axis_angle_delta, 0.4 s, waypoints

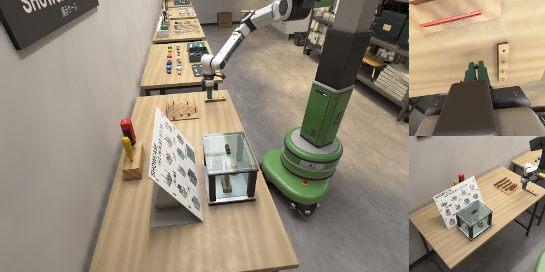R 595 -328 77, 0 -1 -100, -34 -94 1, 10. Base. Camera 1187 867 768, -33 -73 -60, -90 44 -4

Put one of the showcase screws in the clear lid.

position: 3.9 14.4 4.1; rotation: 0.98 0.16 0.10 0.2; gripper: 0.0
base: 0.0 0.0 0.0
